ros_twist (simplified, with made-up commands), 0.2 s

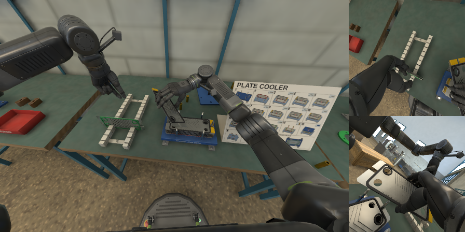R 485 8 167, -20 57 -80, -42 69 59, 83, tips 19 -2 125, 24 99 125, 3 94 126, -15 95 122, -27 94 107. L 489 196 236, -21 -41 -89, -64 -62 44, 19, tips 15 -30 124, 24 -64 126, 7 -64 125, -10 -40 66, -21 -39 60. Base. Head -3 46. Camera 92 -3 538, 67 -3 -75, -5 -100 0

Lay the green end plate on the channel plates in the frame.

right_twist: {linear: {x: -0.044, y: -0.140, z: -0.048}, angular: {x: -0.59, y: -0.60, z: 1.28}}
right_gripper: {position: 0.068}
right_thumb: {thumb_x: 0.000, thumb_y: 0.000, thumb_z: 0.000}
right_index: {index_x: 0.000, index_y: 0.000, index_z: 0.000}
right_middle: {middle_x: 0.000, middle_y: 0.000, middle_z: 0.000}
right_ring: {ring_x: 0.000, ring_y: 0.000, ring_z: 0.000}
right_little: {little_x: 0.000, little_y: 0.000, little_z: 0.000}
left_twist: {linear: {x: 0.004, y: 0.139, z: -0.098}, angular: {x: 0.41, y: -0.57, z: -1.40}}
left_gripper: {position: 0.019}
left_thumb: {thumb_x: 0.000, thumb_y: 0.000, thumb_z: 0.000}
left_index: {index_x: 0.000, index_y: 0.000, index_z: 0.000}
left_middle: {middle_x: 0.000, middle_y: 0.000, middle_z: 0.000}
left_ring: {ring_x: 0.000, ring_y: 0.000, ring_z: 0.000}
left_little: {little_x: 0.000, little_y: 0.000, little_z: 0.000}
cmd_vel: {linear: {x: 0.000, y: 0.000}, angular: {z: 0.00}}
head: {pan: 0.00, tilt: 0.00}
